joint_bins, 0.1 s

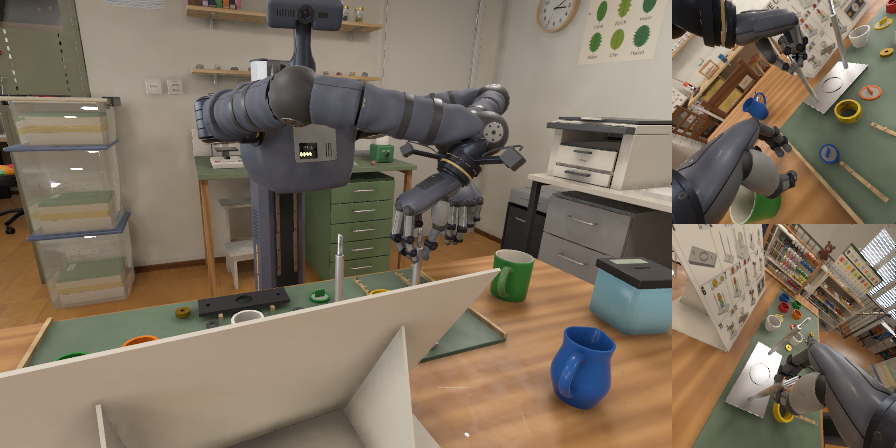R joints 100 -2 -109 58 99 -116 165, 560 -56 171, 1 -1 -100, -33 -94 1, 7, tips 14 34 125, 23 57 125, 6 57 124, -10 43 56, -22 42 51. L joints 107 52 -115 127 60 -50 58, 470 128 142, 0 -1 -100, -86 51 0, 27, tips 15 -26 124, 23 -68 125, 7 -68 125, -10 -40 66, -21 -39 60. Torso joints 593. Base. Camera 977 -500 411, -79 53 -31, 55 84 2

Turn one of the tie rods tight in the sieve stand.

135 129 120 138 128 137 117 16 127 126 128 128 129 129 128 129 128 128 128 128 128 128 128 128 128 128 128 128 128 128 72 128 128 128 128 128 128 128 128 128 128 128 128 128 128 128 128 128 128 128
